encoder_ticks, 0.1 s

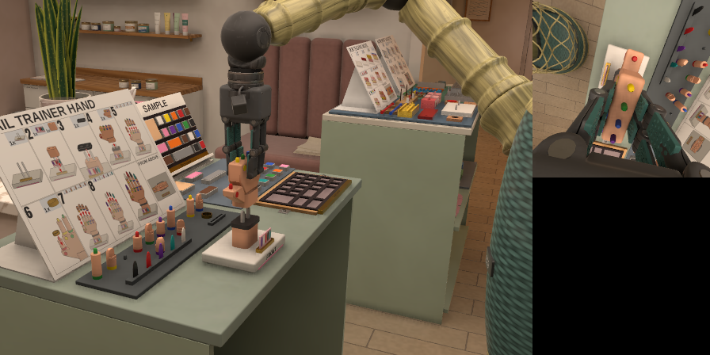R joints 137 35 57 113 -55 -76 -17, 630 -89 179, 0 0 -100, 98 -18 0, 28. Torso joints 508. Camera 367 899 481, 21 -93 -30, -97 -23 2
3610,2443,2701,3332,1421,1187,1853,28,508

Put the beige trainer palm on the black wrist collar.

3608,2442,2698,3336,1418,1193,1855,0,508
